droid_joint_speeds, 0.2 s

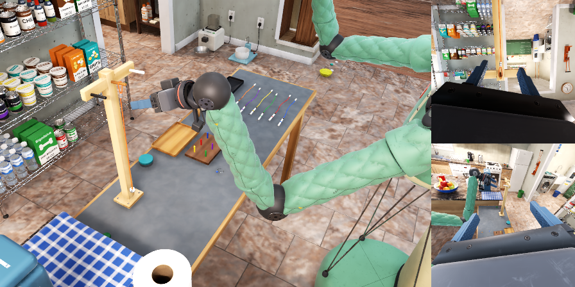R joints 66 23 -17 112 -90 79 -25, 711 -60 667, 24 94 -24, 92 -14 37, 110. L joints 44 15 27 115 19 -98 -32, 802 574 450, 91 7 -41, 4 97 26, 64. Torso joints 690. Camera 261 1186 985, 36 -67 -64, -87 -49 3

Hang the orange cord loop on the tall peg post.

[0.00, 0.00, 0.00, 0.00, 0.00, 0.00, 0.00, 0.00, -0.11, 0.05, 0.13, 0.33, 0.13, -0.25, 0.04, 0.15, 0.000]
